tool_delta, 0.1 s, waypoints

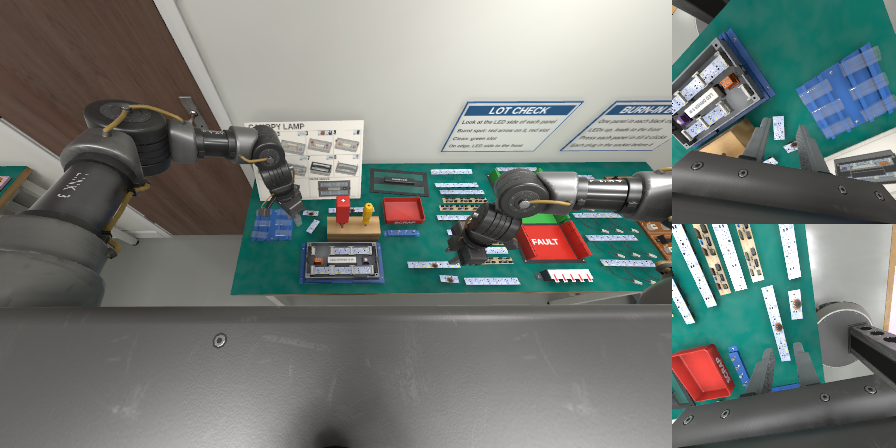R 350 639 241, 0 100 0, 1 0 -100, 27. L -141 659 382, 8 99 -10, -68 13 72, 36. Base. Camera 781, 0 88 48, 100 0 0

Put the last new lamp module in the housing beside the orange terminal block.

R500499500499500501500 L448492537504495472500 B500500500
